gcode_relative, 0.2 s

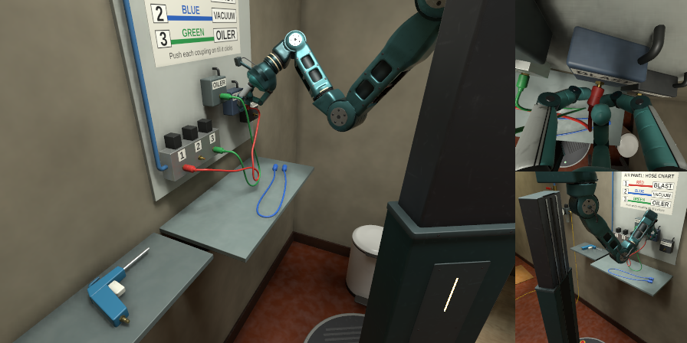R 385 408 260, 31 43 -85, 70 -71 -11, 19, tips 0 -25 150, 5 3 144, 18 -11 99. Base. Camera -584 418 502, 89 -3 -45, -5 -100 -2

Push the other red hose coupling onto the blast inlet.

G91 G1 X-0.4 Y-1.3 Z-0.7 A0.0 B0.0 C0.0 S3.6
